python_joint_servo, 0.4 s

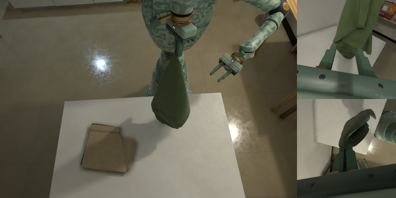R joints 139 8 -114 65 164 -109 150, 497 -54 677, 21 0 -98, -89 -42 -19, 3. L joints 13 70 -41 125 119 -9 -59, 407 174 367, 57 -79 -24, -81 -59 0, 42. Torso joints 480. Base. Camera 965 -146 1246, -45 -3 -89, 2 100 -4
right.servo_j([2.423, 0.141, -1.990, 1.135, 2.854, -1.905, 2.617])
right.gripper.move(0.003)
left.servo_j([0.235, 1.218, -0.710, 2.185, 2.082, -0.154, -1.035])
left.gripper.move(0.042)
torso.move(0.480)
base.move(0.000, 0.000, 0.000)

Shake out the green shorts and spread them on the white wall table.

right.servo_j([2.416, 0.134, -1.999, 1.109, 2.856, -1.909, 2.624])
right.gripper.move(0.000)
left.servo_j([0.938, 1.290, -1.499, 2.241, 2.058, 0.157, -1.048])
left.gripper.move(0.039)
